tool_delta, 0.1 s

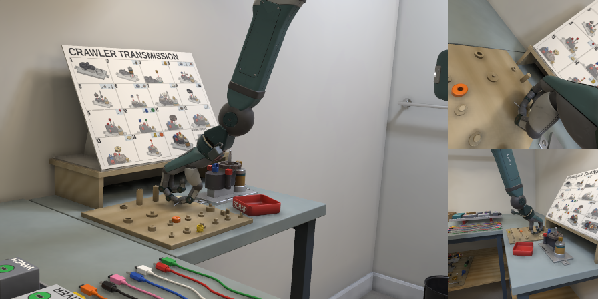R -87 322 1135, -3 100 3, -93 -4 36, 0, tips 18 39 106, 19 52 108, 6 44 68. Base. Camera 336, 1 17 99, 100 -5 0

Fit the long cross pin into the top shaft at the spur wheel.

R499500493500500500500t500506497i501494496m500500498 B500500500
